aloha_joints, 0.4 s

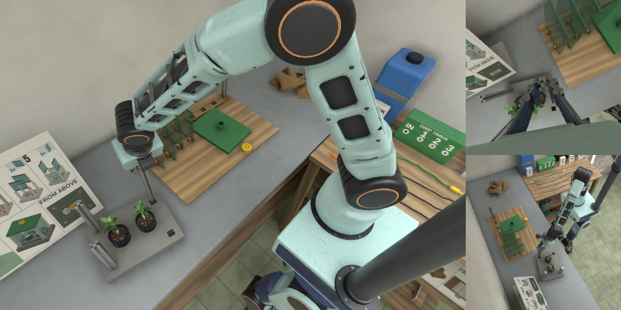R joints -41 29 -7 110 -27 29 70, 500 245 229, 36 -9 -93, -21 -98 1, 19. Torso joints 438. Base. Camera 35 426 869, 39 -48 -78, -73 -69 6
[-0.724, 0.503, -0.118, 1.928, -0.472, 0.512, 1.223, 0.14, 0.438, 0.000, 0.000, 0.000]

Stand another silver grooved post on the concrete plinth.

[-0.731, 0.517, -0.124, 1.935, -0.479, 0.484, 1.236, 0.05, 0.438, 0.000, 0.000, 0.000]
